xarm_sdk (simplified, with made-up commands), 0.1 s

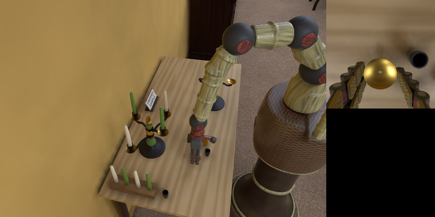R 460 241 60, 0 0 -100, 13 -99 0, 53. Base. Camera 301 1000 1177, 28 -66 -70, -94 -35 -5
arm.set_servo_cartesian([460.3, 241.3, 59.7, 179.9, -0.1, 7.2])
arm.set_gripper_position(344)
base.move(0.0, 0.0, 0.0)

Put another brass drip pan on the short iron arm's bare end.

arm.set_servo_cartesian([470.9, 201.6, 91.2, 179.8, -0.1, 5.7])
arm.set_gripper_position(311)
base.move(0.0, 0.1, 0.0)
